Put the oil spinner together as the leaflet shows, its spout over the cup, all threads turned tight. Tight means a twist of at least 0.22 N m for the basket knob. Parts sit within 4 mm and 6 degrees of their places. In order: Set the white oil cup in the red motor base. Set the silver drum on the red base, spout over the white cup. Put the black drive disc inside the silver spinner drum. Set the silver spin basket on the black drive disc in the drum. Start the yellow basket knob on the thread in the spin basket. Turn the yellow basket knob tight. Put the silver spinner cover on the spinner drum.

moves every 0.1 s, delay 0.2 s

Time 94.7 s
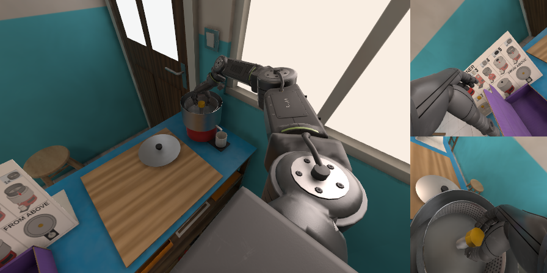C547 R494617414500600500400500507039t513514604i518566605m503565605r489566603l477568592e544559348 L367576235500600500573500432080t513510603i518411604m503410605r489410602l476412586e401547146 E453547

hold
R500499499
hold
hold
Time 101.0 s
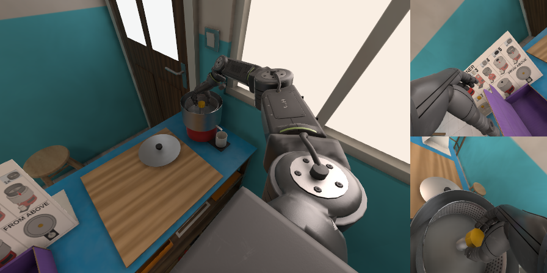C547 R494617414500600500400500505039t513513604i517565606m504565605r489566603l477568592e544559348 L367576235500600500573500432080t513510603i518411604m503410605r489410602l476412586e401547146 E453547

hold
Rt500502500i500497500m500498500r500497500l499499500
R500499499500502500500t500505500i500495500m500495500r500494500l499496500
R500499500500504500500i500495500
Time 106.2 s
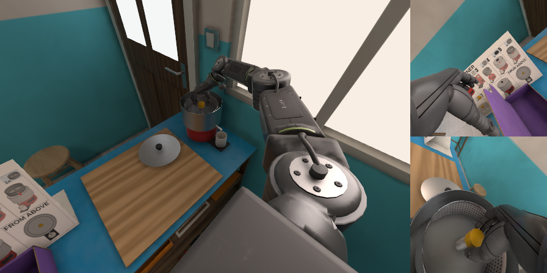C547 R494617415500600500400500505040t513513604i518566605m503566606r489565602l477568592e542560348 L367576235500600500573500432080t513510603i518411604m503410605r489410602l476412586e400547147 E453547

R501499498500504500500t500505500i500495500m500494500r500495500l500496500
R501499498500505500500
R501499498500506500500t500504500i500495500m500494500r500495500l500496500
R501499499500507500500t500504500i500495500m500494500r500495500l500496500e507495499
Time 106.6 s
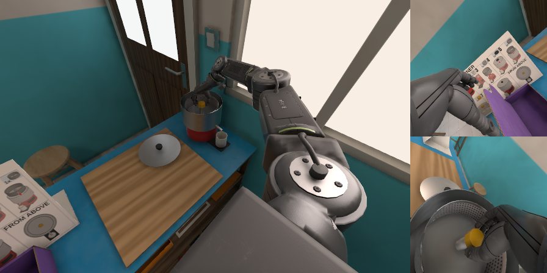C547 R494617415500600500400500508034t513515604i518563605m503562606r489562602l477566592e544560348 L367576235500600500573500432080t513510603i518411604m503410605r489410602l476412586e401547146 E453547

R500499499500509500500t500504500i500495500m500494500r500495500l500496500
R500499499500517500500t499500500i500499500m500498499r500494500l500495500
R501499499500525500500t501512497i500495499m500496498l500493500
R502499499501531500500t503524493i499490497m501494497
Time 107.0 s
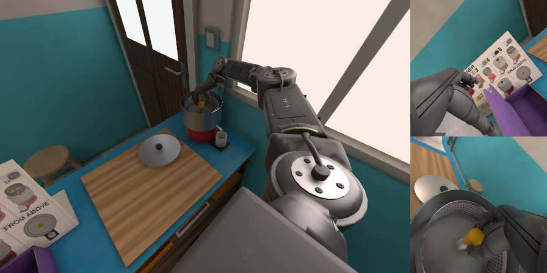C547 R494617415501600500401501517028t513517605i518558605m503558606r489556602l477561592e548558348 L367576235500600500573500432080t513510603i518411604m503410605r489410602l476412586e401547146 E453547

R501499499501533500500
R500499499501534501500t502522493i499488496m501492497e515486496 Le499499502
R500499499500534501500t502524492i499486496m500490497
R500499499500534501500t501519494i500488497m500491497
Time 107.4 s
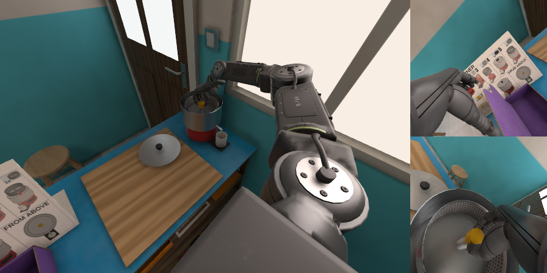C546 R494617415501600500414501551025t513521604i518559605m504559606r489553602l477555592e556554346 L367576235500600500573500432080t513510603i518411604m503410605r489410602l476412586e400547147 E453547

R500499499500534501500t502519494
R501499500500535500500t503519494i499489497e499498501
R501499500500535500500t505521494i498489497
R501498500501535500500t507524492i498487496m500489496
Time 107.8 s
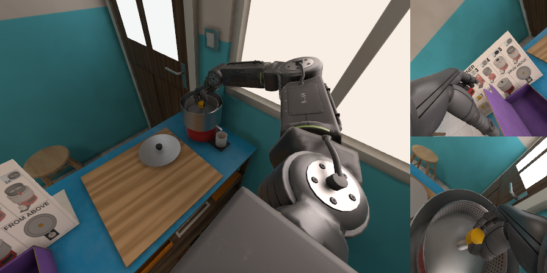C547 R494618415500600500440500580025t510521604i519558605m503559606r489553602l477555592e557551345 L367576235500600500573500432080t513510603i518411604m503410605r489410602l476412586e401547147 E453547

R502498501501534500500t509526490i499485495m500487495
R503498501501528500500t511528489
R503498500500521500500t512528489
R502499499500493500500t514528489
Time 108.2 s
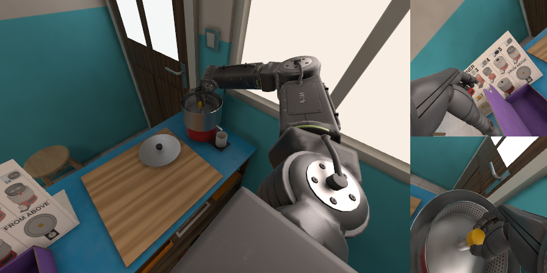C547 R493618415500600500476500597024t507521604i519556605m504560606r489553602l477555592e555551346 L367576235500600500573500432080t513510603i518411604m503410605r489410602l476412586e401548146 E453547

hold
Rt516528489m499485495
hold
hold
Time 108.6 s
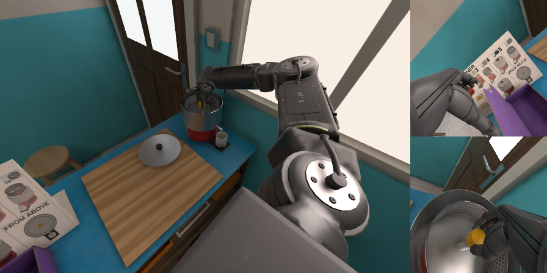C547 R493618415500600500474500597024t509522604i520557605m504560606r489553602l477555592e556551346 L367576235500600500573500432080t513510603i518411604m503410605r489410602l476412586e401548146 E453547

R501500499t508516496i498492498m500492498
Rt501502500i500499500m501499500
R501499499t500499500i500501500m501501500r500501500l500501500
R501495499t500499500i500502500m500502500r500502500l500502500
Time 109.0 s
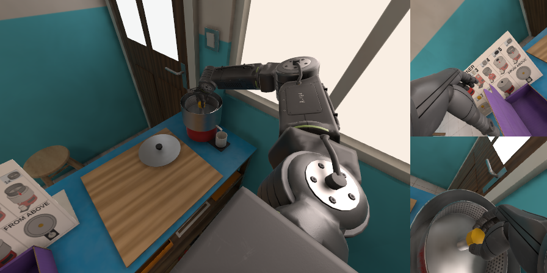C547 R493618415500600500473500596024t509522604i520557605m503560606r489553602l477555592e556551346 L367576235500600500573500432080t513510603i518411604m503410605r489410602l476412586e401548146 E453547

R501484499t500499500i500502500m500502500r500503500l500503500
R496472498t500498500i500502500m500502500r500504500l500504500
R478466493t502492500i499508500m500507500r500511500l500511500
R456467488t503487500i499513500m500511499r500515500l499517500e473486507
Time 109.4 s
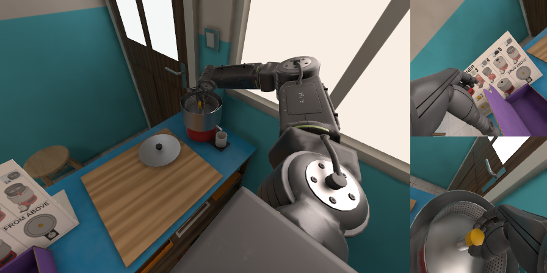C547 R493615415500600500473500596031t509519604i520560605m504563606r489555602l477557592e556550345 L367576235500600500573500432080t513510603i518411604m503410605r489410602l476412586e401548146 E453547

R438473483i498511500m500509499l500513500e457483510
R430479480m500504499r500509500
R431491474l501502499
R438506468t501499500
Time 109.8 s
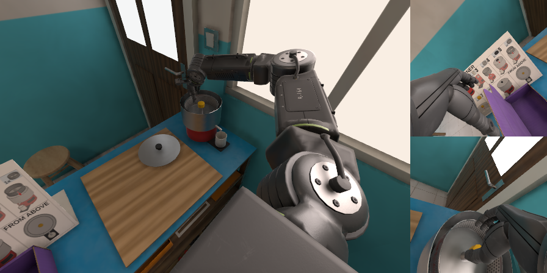C546 R478605411500600500474500596053t512507604i519572605m504573605r489570602l476573592e544545348 L367576235500600500573500432080t513510603i518411604m503410605r489410602l476412586e400547147 E453547

R451528464
R462547463
R470560463e469520500
R473564464e468523499
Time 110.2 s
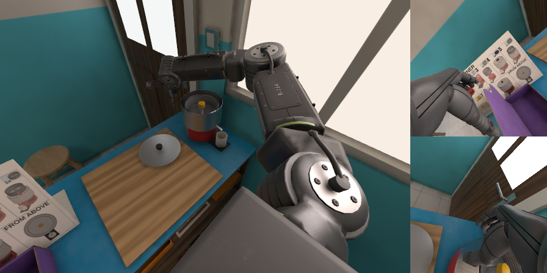C546 R457609400501600500474500596055t512506604i518573605m504573605r489573602l477574591e531547349 L367576235500600500573500432080t513510603i518411604m503410605r489410602l476412586e401548147 E453547

R475564465e467526497 Le498500501
R477560466e467529495
R481554470e471528493
R485545475e473527493
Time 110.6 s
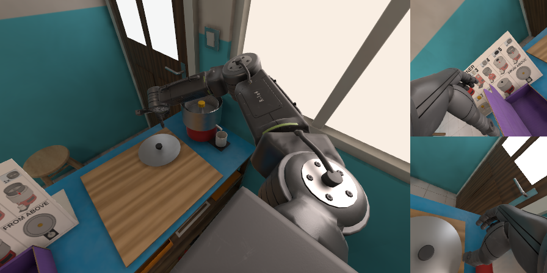C547 R447630388500600500474500596055t513506604i518573605m504573605r489573602l477575591e520555348 L367575235500600500573500432080t513510603i518411604m503410605r489410602l476412586e401548147 E453547

R490535483e481520493
R494526490
R498515495
R500507498
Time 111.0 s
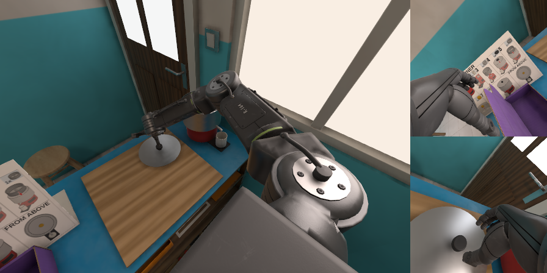C546 R442646380500600500474500596055t513506604i518573605m504573605r489573602l477575591e513563346 L367576235500600500573500432080t513510603i518411604m503410605r489410602l476412586e401548147 E453547

hold
hold
hold
hold
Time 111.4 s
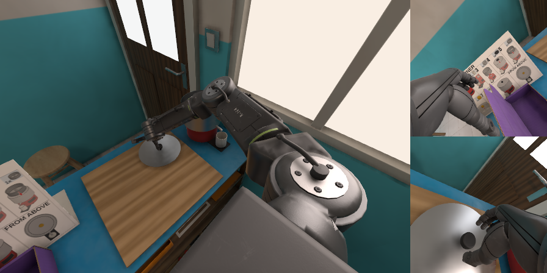C546 R442649380500600500474500596055t513506604i518573605m504573605r489573602l477575591e512565346 L367576235500600500573500432080t513510603i518411604m503410605r489410602l476412586e401548146 E453547

hold
R501499501
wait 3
R502507500t500504500i500497500m499497500r500498500l500496500
R502514500t500506500i500495500m499495500r500495500l500494500
R501518499t500506500i500495500m500495500l500494500
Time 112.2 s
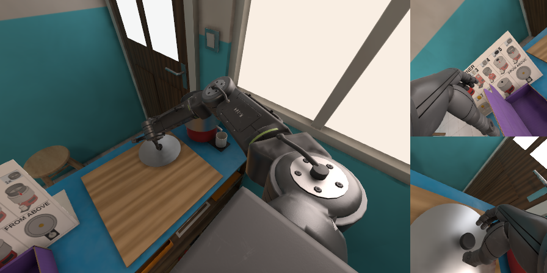C546 R441649380500600500474500596055t513506604i518573605m504573605r489573602l477575591e512565346 L367576235500600500573500432080t513510603i518411604m503410605r489410602l476412586e401548146 E453547

R501515499t500506500i500495500m500495500r500495500l500495500
R501509499i500495500m500495500r500495500l500494500
Rt500504500i500495500m500495500r500495500l500494500
Rt500504500i500495500m500495500r500494500l500495500
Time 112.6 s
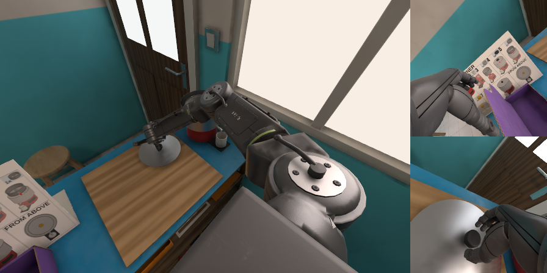C547 R442655380500600500474500596042t513512604i518567605m503567605r489567602l477567592e510569345 L367576235500600500573500432080t513510603i518411604m503410605r489410602l476412586e401548146 E453547

Rt500504500i500495500m500495500r500494500l500495500
Rt500504500i500495500m500495500r500494500l500495500
Rt500504500i500495500m500495500r500494500l500495500
Rt500504500i500497500m500495500r500494500l500495500
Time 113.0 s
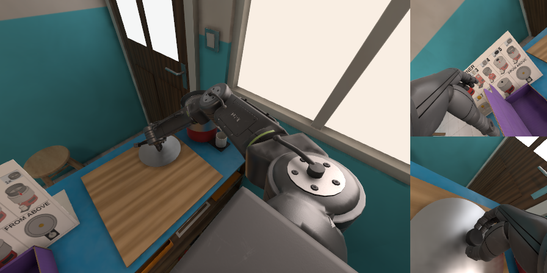C546 R442656380500600500474500596031t513517604i518560605m503561605r489560603l477560592e510569345 L367576235500600500573500432080t513510603i518411604m503410605r489410602l476412586e401548146 E453547

Rt500501500i500501500m500495500r500494500l500495500
Rt500503500i500498500m500499500l500497500
Rt501510498i499494499m500499499
Rt501514497i499492498m500498498
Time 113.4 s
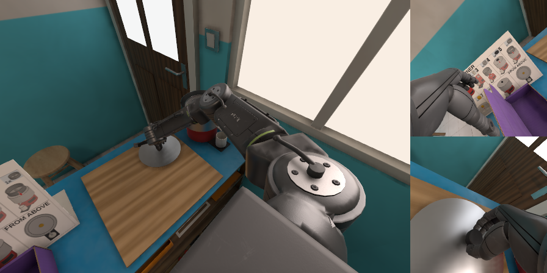C546 R442655380500600500474500596027t513518605i518559606m503557606r489553603l477554592e510569345 L367576235500600500573500432080t513510603i518411604m503410605r489410602l476412586e401548146 E453547

Rt501511498i500494499
Rt501511497i500493498m500497499
hold
Rt501513497i499491498m501495499r500499500l500499500
hold
R501493500t501514497
R501481500i500491498
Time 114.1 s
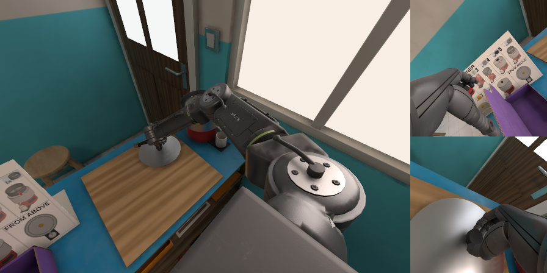C546 R442656380500600500474500596025t513520604i518558606m503557605r489551603l477553592e510569345 L367576235500600500573500432080t513510603i518411604m503410605r489410602l476412586e401548146 E453547

R501464500t501515496i500490497m500494498e507479507
R502449500t501517495i500489497e513469508
R501438499e514466508
R501432500i499489497e516465506 Le499498501
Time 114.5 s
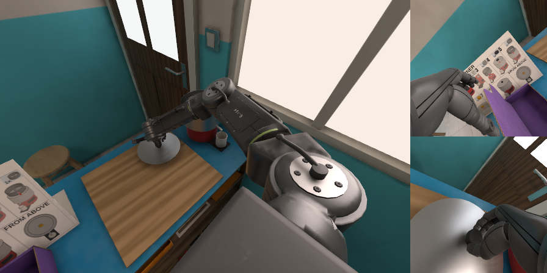C547 R442645380500600500474500596024t513520604i518557606m503557605r489551602l477553592e513562346 L367576235500600500573500432080t513510603i518411604m503410605r489410602l476412586e401548146 E453547

R501431499e515466504 Le499498502
R501430500e514465502
R503432500
R506431502
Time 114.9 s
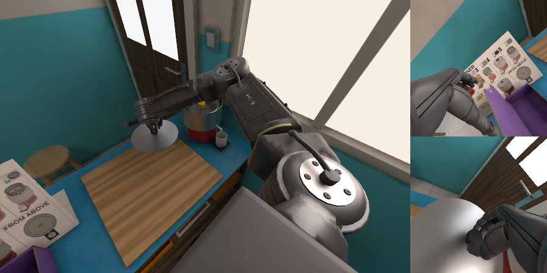C547 R442625380500600500474500596024t513521604i518557606m503557605r489551602l477553592e518553348 L367576235500600500573500432080t513510603i518411604m503410605r489410602l476412586e401548146 E453547

R513434507
R523440514
R535453522e533483499
R545470529e538492499
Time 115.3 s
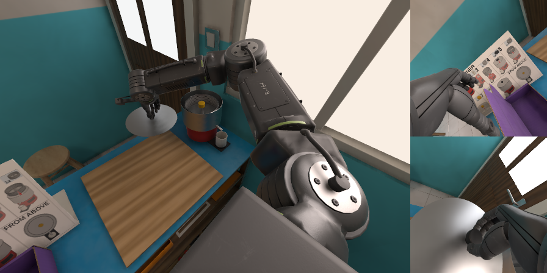C546 R445600382500600500474500596024t513521604i518557606m503557605r489551602l477553592e526542349 L367576235500600500573500432080t513510603i518411604m503410605r489410602l476412586e401548147 E453547

R553485534e542499498
R556496536e542506497
R557503536e539508496
R556507536
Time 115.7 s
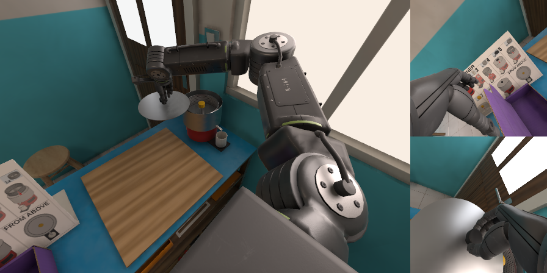C547 R461593393500600500473500596024t513521604i518557606m503557605r489551602l477553592e541540348 L367576235500600500573500432080t513510603i518411604m503410605r489410602l476412586e401548146 E453547

R555509535
R553511534
R549511531
R543510527
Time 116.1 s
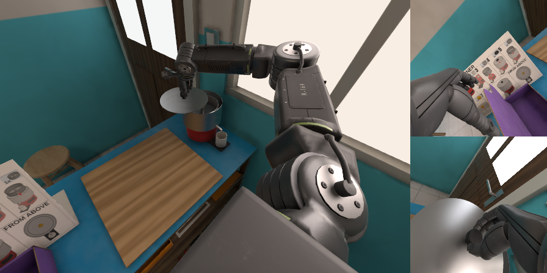C547 R480597406500600500473500596024t513521604i518557606m503557605r489551602l477553592e553544346 L367576235500600500573500432080t513510603i518411604m503410605r489410602l476412586e401548146 E453547

R533510520
R522510513
R513509506
hold
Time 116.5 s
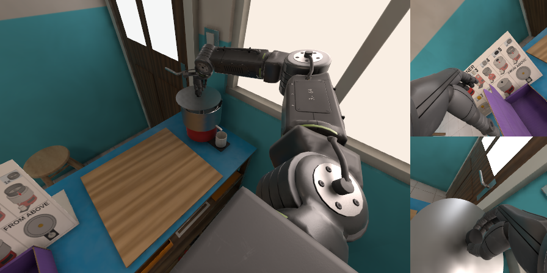C547 R492601414500600500473500596024t512521604i518557606m503557605r489551602l477553592e558547344 L367576235500600500573500432080t513510603i518411604m503410605r489410602l476412586e400548146 E453547

hold
hold
hold
hold
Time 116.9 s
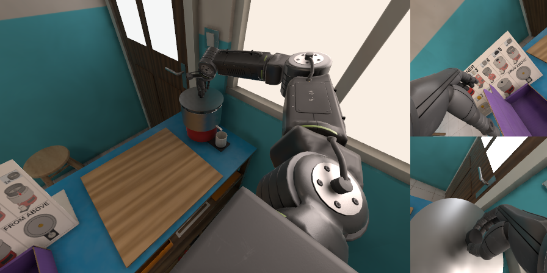C547 R494603415500600500474500596024t512521604i518557606m503557605r489551602l477553592e558548344 L367576235500600500573500432080t513510603i518411604m503410605r489410602l476412586e400548146 E453547

hold
R500498498t503517495
R499498498
hold
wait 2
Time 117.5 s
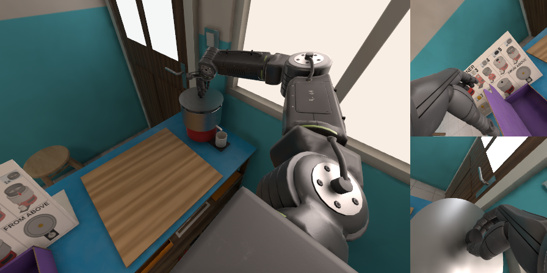C547 R494602415500600500474500596024t514521604i518558606m503557605r489551602l477553592e558548344 L367576235500600500573500432080t513510603i518411604m503410605r489410602l476412586e400548146 E453547

R501501499501500500500
R501504498
R501506498501500499500
R501507498
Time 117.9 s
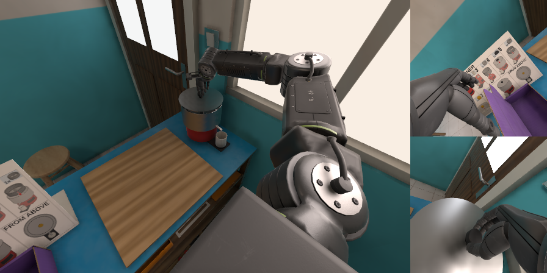C547 R494603415500600501474499596024t514521604i518558606m503557605r489551602l477553592e558548344 L367576235500600500573500432080t513510603i518411604m503410605r489410602l476412586e400548146 E453547

R501507499501500500500
R501506499t500517495i499488497
R501503499
hold
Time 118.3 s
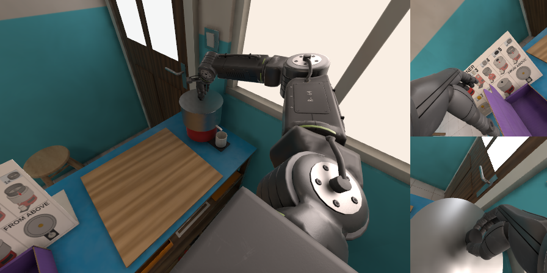C547 R494606415501600501474499596024t514521604i518558606m503557605r489551602l477553592e558549344 L367576235500600500573500432080t513510603i518411604m503410605r489410602l476412586e401548146 E453547

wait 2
R500500499t501509498i499494499m500497499
Rt501500500i500499500m500499500
R501499498t500499500i500501500m500501500r500501500l500501500
R501496498t500499500i500502500m500502500r500502500l500502500
R501486499t500498500i500502500m500503500r500503500l500503500e499493500
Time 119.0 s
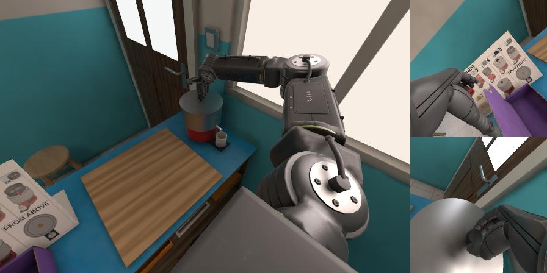C547 R494607415500600502474498596026t513519604i518558606m503557606r489551602l477553592e558549345 L367576235500600500573500432080t513510603i518411604m503410605r489410602l476412586e400548147 E453547

R499476497t500497500i500503500m500503500r500504500l500504500
R492470488t500493500i500507500m500508500r500512500l500512500
R484470475t500488500i500512499m500512500r500518500l499518500
R475477463t500484500i500515499m500516500r500522500l499518500
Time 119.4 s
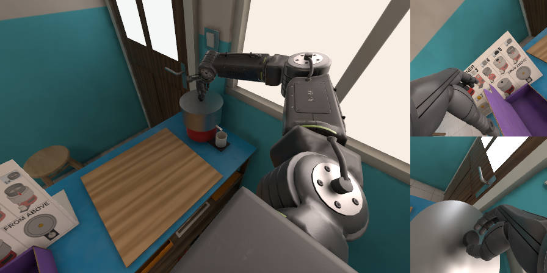C547 R493602414500600502474498596031t513517604i518562606m503561606r489554603l477556592e559547344 L367576235500600500573500432080t513510603i518411604m503410605r489410602l476412586e400548146 E453547

R469485455i500512499m500513499r500516499l500513499
R465491451
R465492450l500504499e486491504
R466493451
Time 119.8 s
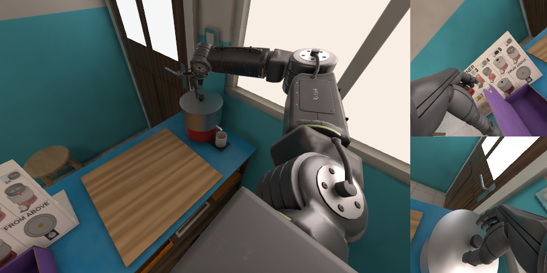C546 R485595402500600502474498596063t513502605i518577605m503577605r489577602l477577591e558545344 L367576235500600500573500432080t513510603i518411604m503410605r489410602l476412586e400548147 E453547

R468494453
R471495458
R476495464
R481496472
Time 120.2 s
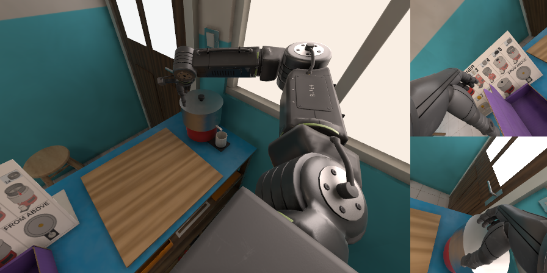C546 R473592386501600502474498596066t513500604i518578605m503579605r489579602l477580590e553542346 L367576235500600500573500432080t513510603i518411604m503410605r489410602l476412586e401548147 E453547

R486497479e485490502
R492498488e489491501
R497499494
hold
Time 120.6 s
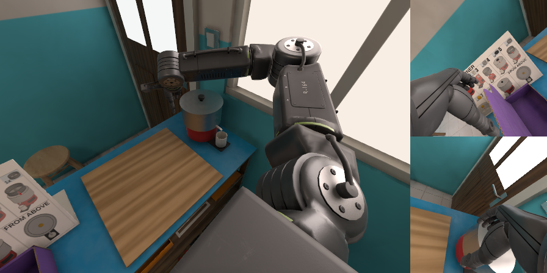C546 R466591377501600502474498596066t513500604i518578605m503579605r489579602l476580590e548540347 L367576235500600500573500432080t513510603i518411604m503410605r489410602l476412586e401548147 E453547

hold
hold
hold
hold
hold
